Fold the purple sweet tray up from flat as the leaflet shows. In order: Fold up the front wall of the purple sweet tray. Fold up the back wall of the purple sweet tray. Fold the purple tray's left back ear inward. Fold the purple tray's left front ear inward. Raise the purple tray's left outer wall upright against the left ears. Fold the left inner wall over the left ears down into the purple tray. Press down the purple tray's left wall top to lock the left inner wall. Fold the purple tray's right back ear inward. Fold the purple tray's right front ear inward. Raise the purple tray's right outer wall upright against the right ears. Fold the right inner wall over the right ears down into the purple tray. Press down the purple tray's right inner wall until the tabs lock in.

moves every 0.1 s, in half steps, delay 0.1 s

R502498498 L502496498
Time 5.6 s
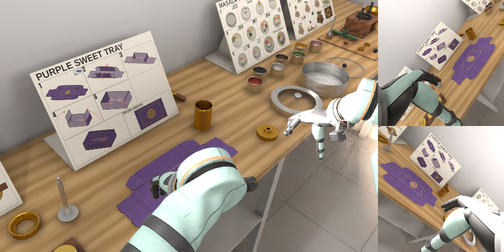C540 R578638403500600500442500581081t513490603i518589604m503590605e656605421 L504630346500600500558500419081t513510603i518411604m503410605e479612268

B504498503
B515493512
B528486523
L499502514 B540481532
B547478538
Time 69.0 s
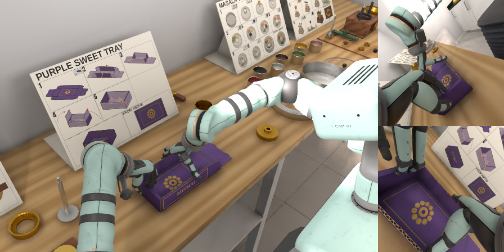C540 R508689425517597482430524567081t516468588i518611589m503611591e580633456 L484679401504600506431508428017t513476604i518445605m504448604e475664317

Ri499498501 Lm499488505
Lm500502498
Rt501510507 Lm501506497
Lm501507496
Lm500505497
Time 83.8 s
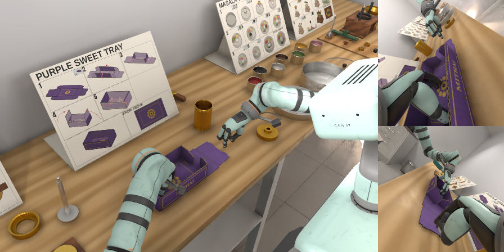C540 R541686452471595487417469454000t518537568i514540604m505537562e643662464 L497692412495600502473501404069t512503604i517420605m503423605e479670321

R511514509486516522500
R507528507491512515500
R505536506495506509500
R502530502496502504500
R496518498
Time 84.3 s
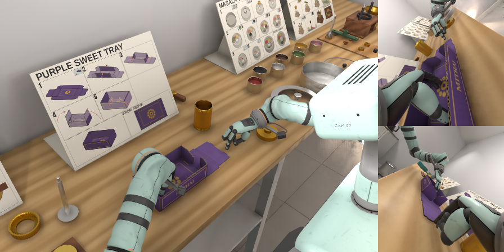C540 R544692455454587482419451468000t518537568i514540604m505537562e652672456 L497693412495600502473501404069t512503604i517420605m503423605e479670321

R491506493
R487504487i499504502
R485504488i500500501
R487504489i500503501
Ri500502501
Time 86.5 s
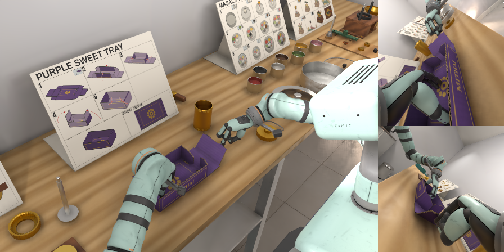C540 R538684449453586482419450469000t518537568i514542605m505537562e648669460 L497693412495600502473501404069t511503604i517420605m503423605e479670321

R509496513485508495500
R518498522475514495500
R521512526471516493500i499504501
R519526524469518491500
R512536515469518491500i500498500
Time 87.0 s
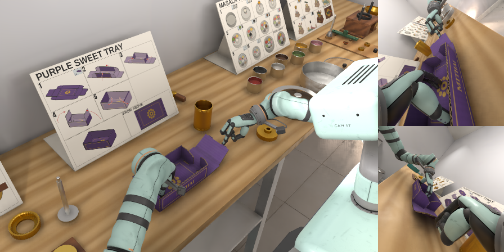C540 R542685453454585472415449484000t518537568i513546606m505537562e652668458 L497693412495600502473501404069t512503604i517420605m503423605e479670321

R503538506471518493500i501494498
R491530495471518493500i501494498
R482518486471516491500i501496499
R473506475475514493500
R466500465481510496500i500501501
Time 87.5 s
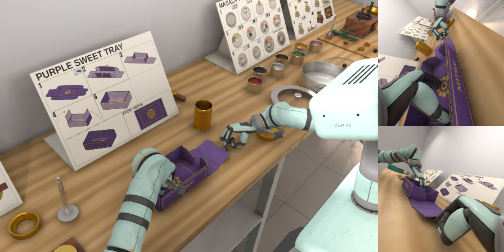C540 R542693453455577456411456513000t518537568i514541605m505537562e653671456 L497693412495600502473501404069t512503604i517420605m503423605e479670321

R461502458490504497500i499503501
R459502456i499507503
R469494469
R480488478504500498500
R486482483511500491500
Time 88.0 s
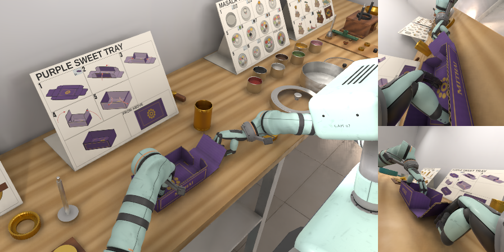C540 R533693444454574451411459521000t518537568i515540605m505536562e647671459 L497692412495600503473501404069t511503604i517422605m504421605e479670321

R487476487518500482500
R486472485524500477500
R484468486526500475500i499502501
R484462486528500475500i499502501
R487462487524500477500i499505502
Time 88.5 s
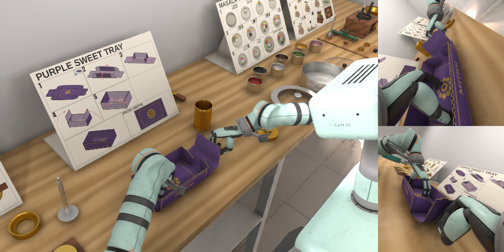C540 R530688441467588465406471516000t518537568i515536603m505536562e639660465 L497692413495600503473501404069t511504604i516423605m503422605e479671321

R491476491513500487500i499506502
hold
Ri498509503
hold
Ri499503501
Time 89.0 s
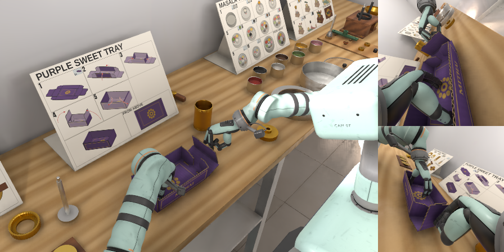C540 R529683440476594475403479513000t518537568i515536603m505536562e633655467 L497692412495600503473501404069t511503604i516422605m503422605e479671321

Rt500500509i499512504m500500506
Rt498490528i499528505m499507523
Rt496467536i498542504m498529539
Rt496457526i501542500m499549535
Rt497463510i501531497m499545519
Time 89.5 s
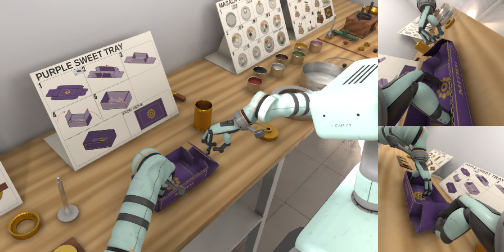C540 R529683440476594475403479513009t516529594i514556608m504543586e633655467 L497692412495600503473501404069t511503604i516422605m503422605e479671321

Rt499478499i504520496
Ri503515495m500511499
Ri504511496
hold
Ri503504499m500501500
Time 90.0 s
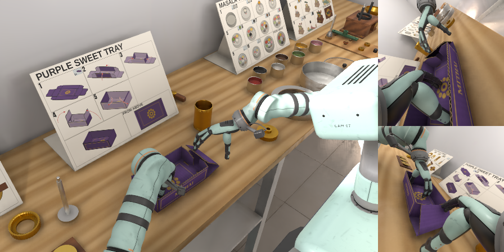C540 R529683440476594475403479513081t513490603i517591603m503589605e633655467 L497692412495600503473501404069t511503604i516422605m503421605e479670321

Ri502501500
Ri501499500
R500500500502496500500t500508501i499493502m500496500
R502500498504488504500t500514501i498487503m500490500
R504500496507480505500t499516501i498483503m500488500
R500498500507476507500t499513500i499482502m500488500
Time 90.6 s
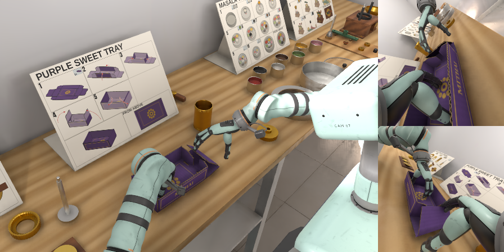C540 R530683440476594476403477509078t513497604i519589604m503585605e633655467 L497692412495600503473501404069t511503604i516422605m503421605e479670321

R494500505507474507500t500512500i500486501m500488500
R492500505507474507500t500512500i500501500m500488500
R492498505507474505500t500505500m500488500
R492498505507474505500t500504500m500495500
R490498505505476508500t500503500m500496500
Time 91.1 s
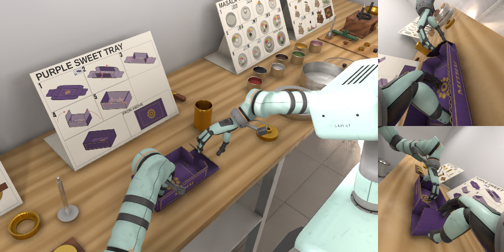C540 R529683440475594476406471483044t513515605i518577606m503565605e633655467 L497692412495600503473501404069t511503604i516422605m503421605e479670321

R490498503507476507500i500496500m501500500
R490498503507474507500t501513497i500488500m500497499
R490500501507474507500t502524493i499480499m500493498
R490500501507476507500t503527490i499479498m500492498
R490498499507476507500t502518493
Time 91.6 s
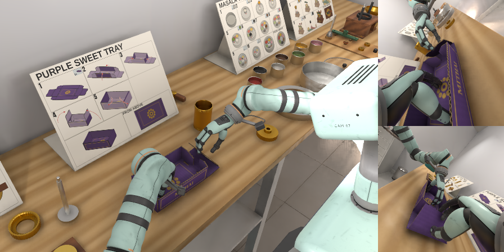C540 R526682441474594476415466459023t513527602i518570605m503557603e628659466 L497692412495600503473501404069t511503604i516422605m503421605e479670321

R490498499507476507500t498481505i501497500m500509503
R490500499507476507500i501500501m500513505
R490500497507478505500i501501501m500515505
R492498497504486504500m500511503
R493496495
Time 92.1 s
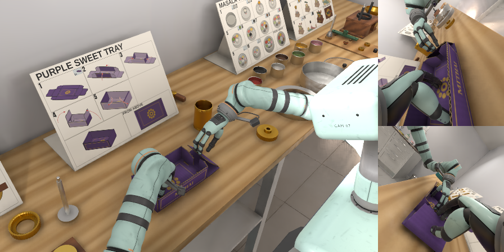C540 R524682441473593476429464439028t513521604i518562606m503561605e621662465 L497692412495600503473501404069t511503604i516422605m503421605e479670321

R496498496
Rm500499500
Rm500495499
Rm500494499
R500500502498504500500m500496499
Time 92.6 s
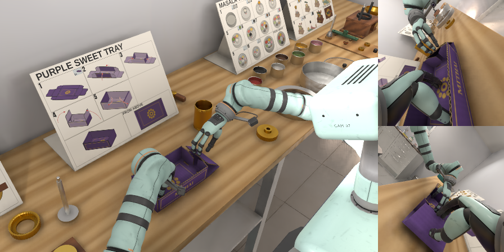C540 R523682440473593476431464438032t512518604i518560606m504565606e620662465 L497692412495600503473501404069t511503604i516422605m503421605e479670321

R503504508492516503500
R507508511486528505500i499502499
R510512515485532508500i499502500
R510514515485532508500i500501500m500499500
R508516515485534508500m500498499
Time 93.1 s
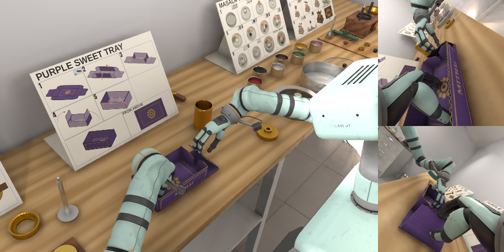C540 R524683442465590473423456454032t512518604i517561605m504562606e628665464 L497692412495600503473501404069t511503604i516422605m503421605e479670321

R506520517485536508500i500499500m499495499
R504522518484534506500i500498500m498492499
R500524520484536504500m497489498
R500528520484536504500i500495499m496485497
R500530520482536504500i499494499m494482496
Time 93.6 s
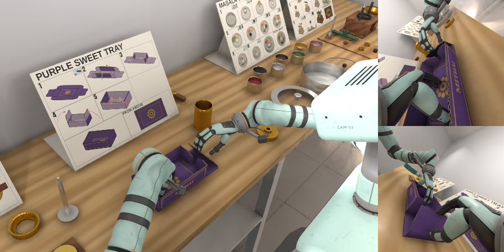C540 R526685444449582474418445486038t512518604i518565606m509572607e638669462 L497692412494600502474500404069t511500604i517419605m502418605e479670322

R500530520482536504500i499493500m493480496
R498528518484538504500i499493500m493478495
R496526519484538502500i499494500m494478495
R494530519482540502500t503507500i499495499m494493498
R492534519482540500500m495496499
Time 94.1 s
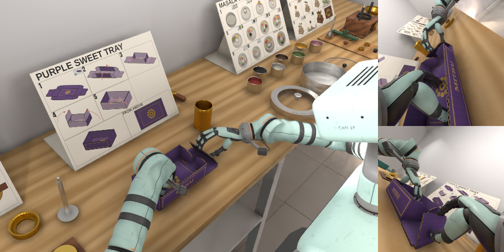C540 R526686444435573479424438519036t508516604i518561606m509569606e643682453 L497692412494600501474500404068t511499605i517418605m502417605e479670322

R488536517480540500500t506507500i500497499m494497499
R484536516480542500500
R483536512480538500500
R479534508486526497500
R472532503
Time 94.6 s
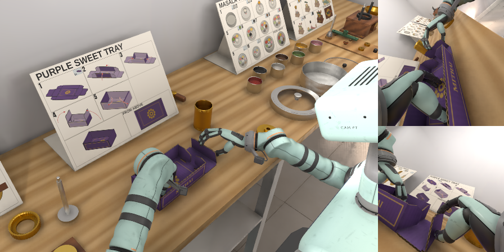C540 R527686445425566490439438549035t502522602i519564605m511575604e639703430 L497692412494600502474500404069t510500604i517419605m502418605e479670322

R472522503
R472512501493500493500
R470502497499490492500
R469498493503482492500
R477500494501486494500
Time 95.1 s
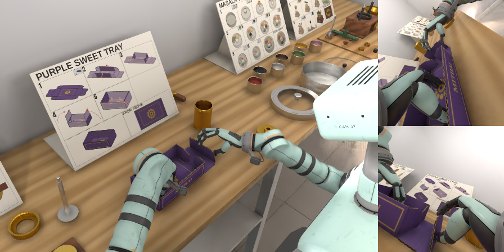C540 R524685445427567491438439549033t496520602i518560605m508572604e635704430 L497692412494600502474501404070t511502604i517419605m502420605e479671322

hold
hold
hold
hold
hold
